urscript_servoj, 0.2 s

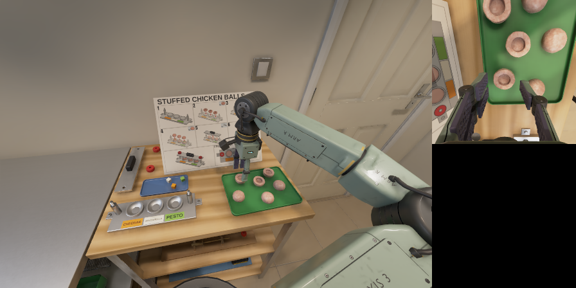R joints 84 103 -74 115 -71 99 -56, 609 -171 63, 0 0 -100, -100 0 0, 52. Torso joints 592. Base. Camera 242 -15 476, 79 -13 -60, -17 -99 0
servoj([1.4630, 1.7989, -1.2843, 1.9991, -1.2388, 1.7272, -0.9777])
rq_move(145)
set_torso([0.592])
set_base([0.000, 0.000, 0.0000])

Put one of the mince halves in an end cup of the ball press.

servoj([1.4619, 1.7990, -1.2845, 1.9963, -1.2367, 1.7283, -0.9773])
